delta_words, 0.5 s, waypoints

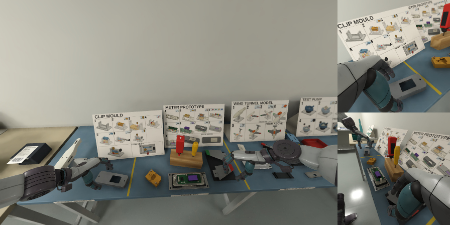R 329 602 268, -29 91 -31, -73 0 69, 34, tips 21 31 153, 30 85 154, 6 86 154. L -340 627 265, 31 95 -3, -16 2 -99, 73, tips 22 -11 153, 30 -104 154, 6 -105 154. Base. Camera 688, 0 61 79, 100 0 0

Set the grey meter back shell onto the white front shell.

R up 1 ccw 1 open 1t500500500i500500500 L right 23 down 12 away 4 open 1t500500500i500500500m500499500 B500500500
